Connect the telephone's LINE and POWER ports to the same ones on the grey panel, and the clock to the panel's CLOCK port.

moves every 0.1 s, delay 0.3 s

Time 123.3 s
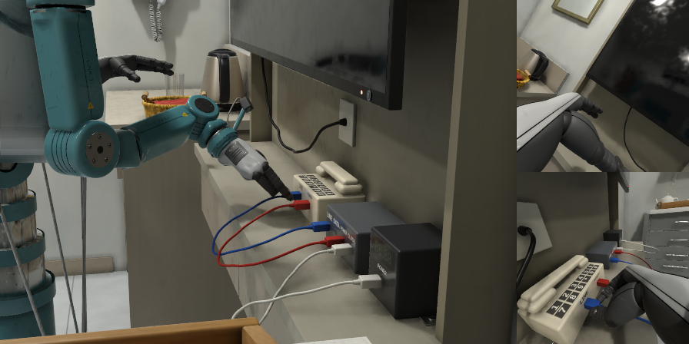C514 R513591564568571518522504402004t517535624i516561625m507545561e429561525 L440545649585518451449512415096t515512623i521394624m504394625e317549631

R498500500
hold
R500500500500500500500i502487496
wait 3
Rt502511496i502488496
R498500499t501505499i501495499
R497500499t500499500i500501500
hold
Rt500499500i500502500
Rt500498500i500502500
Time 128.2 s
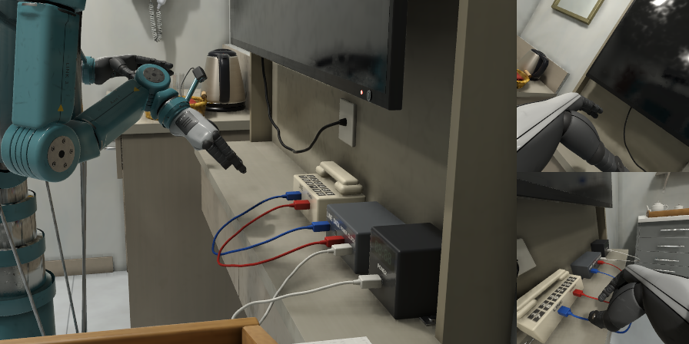C514 R491576560569570518522504403012t516528625i515566626m506544574e415560517 L439545649585518451449512415096t515512623i521394624m504394625e317549631

hold
hold
hold
hold
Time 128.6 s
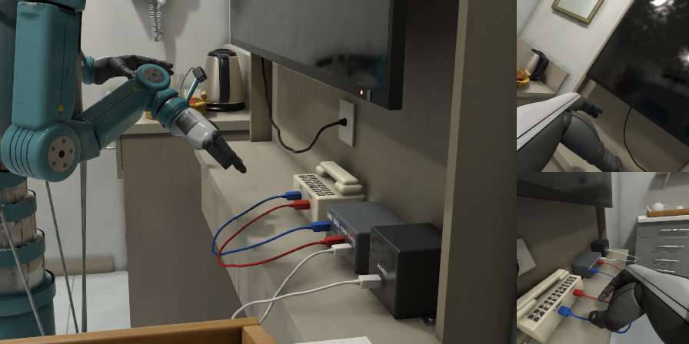C514 R491576560569570518522504403012t516528625i515566626m506544574e415560517 L439545649585518451449512415096t515512623i521394624m504394625e317549631

done
